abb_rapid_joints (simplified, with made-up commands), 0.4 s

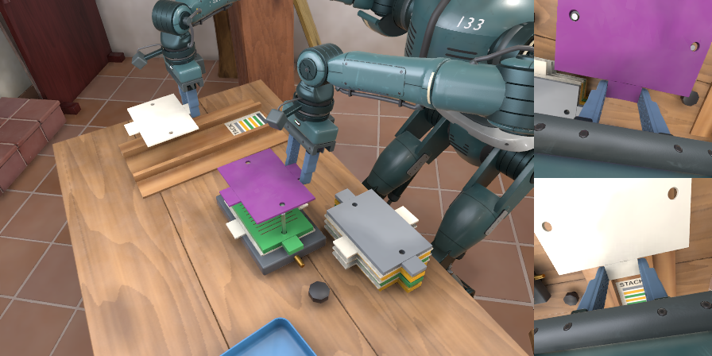R joints 102 37 -99 67 -81 92 30, 575 -274 118, 0 -1 -100, -1 -100 1, 41. L joints 112 21 -107 98 -83 75 74, 483 44 116, 22 0 -97, -1 -100 0, 42. Torso joints 246. Base. Camera 800 568 671, -32 -66 -68, -87 48 -7
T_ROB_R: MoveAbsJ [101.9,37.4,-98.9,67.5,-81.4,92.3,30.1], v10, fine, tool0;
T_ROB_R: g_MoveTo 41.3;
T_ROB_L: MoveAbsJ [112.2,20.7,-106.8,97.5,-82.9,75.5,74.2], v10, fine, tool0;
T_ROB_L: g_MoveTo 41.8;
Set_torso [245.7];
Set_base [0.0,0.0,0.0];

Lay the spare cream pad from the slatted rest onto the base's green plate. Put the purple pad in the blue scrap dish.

T_ROB_R: MoveAbsJ [103.6,36.7,-98.2,67.5,-80.7,94.3,31.0], v50, fine, tool0;
T_ROB_R: g_MoveTo 36.4;
T_ROB_L: MoveAbsJ [113.9,21.1,-105.2,96.6,-80.8,77.7,72.6], v60, fine, tool0;
T_ROB_L: g_MoveTo 37.1;
